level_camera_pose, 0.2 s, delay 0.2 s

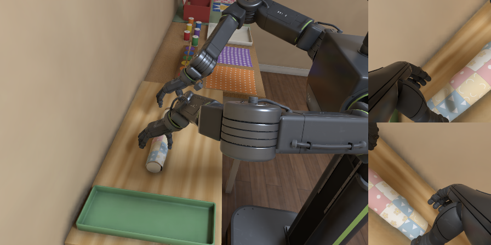R -9 572 797, 0 100 0, -100 0 7, 65, tips 12 0 105, 18 78 105, 3 78 105, -10 79 102, -23 80 90. L -46 595 612, 0 100 0, 98 0 -19, 69, tips 13 2 104, 18 -80 105, 3 -80 105, -11 -81 102, -23 -81 89. Base. Camera 661, 4 63 77, 100 -7 0
R498643449500600500400500507065t500500500i500500500m500500500r500500500l500500500 L489649403500600500598500481069t500500500i500500500m500500500r500500500l500500500 B500500500

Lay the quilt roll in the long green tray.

R512636468500600500401500511066 L490649420499600500598500481069
